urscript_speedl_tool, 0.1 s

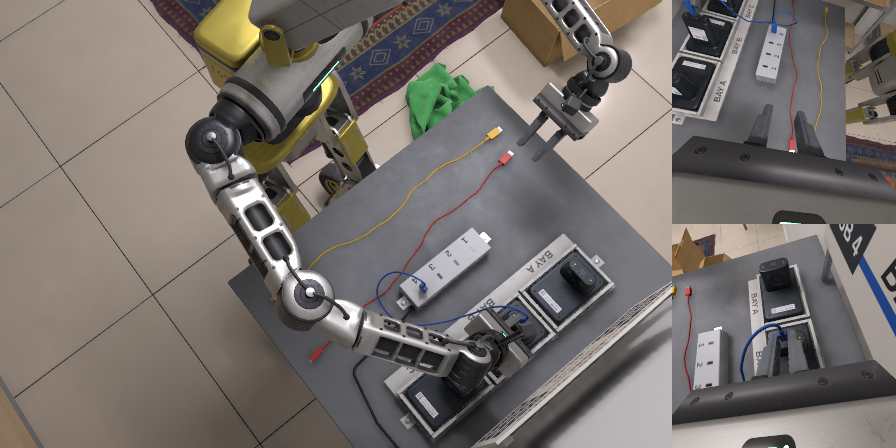R 278 1327 265, 57 69 45, 62 0 -78, 12. L 316 1269 598, -56 71 -44, -62 0 79, 31. Base. Camera 1446, -5 94 33, 100 5 0

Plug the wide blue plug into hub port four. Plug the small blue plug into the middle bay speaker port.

speedl(in_tool([-0.009, -0.002, 0.007, 0.00, 0.00, 0.00]), a=5) # right
rq_move(255) # right
speedl(in_tool([0.000, 0.000, 0.000, 0.00, 0.00, 0.00]), a=5) # left
rq_move(184) # left
set_base([0.000, 0.000, 0.00])
